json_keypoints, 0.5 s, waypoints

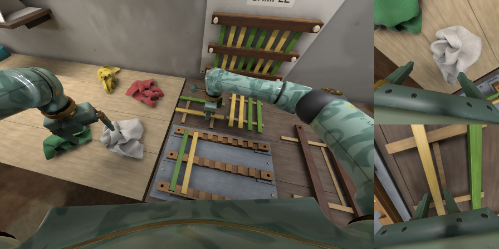R 527 -119 23, 2 0 -100, 97 -26 1, 35. L 376 323 128, 0 0 -100, 39 -92 0, 110. Base. Camera 152 -2 520, 54 -2 -84, -3 -100 0
{"right": {"points": [525.1, -119.4, 142.7, 500.5, -111.8, 22.4, 553.4, -125.9, 23.1]}, "left": {"points": [375.9, 323.2, 247.8, 401.6, 263.6, 127.7, 350.7, 383.3, 127.9]}, "base": [0.0, 0.0, 0.000]}

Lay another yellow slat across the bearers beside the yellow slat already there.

{"right": {"points": [525.4, -118.4, 156.3, 516.6, -116.2, 36.2, 535.9, -121.3, 36.3]}, "left": {"points": [375.5, 323.0, 248.0, 401.1, 263.4, 127.9, 350.2, 383.1, 128.1]}}
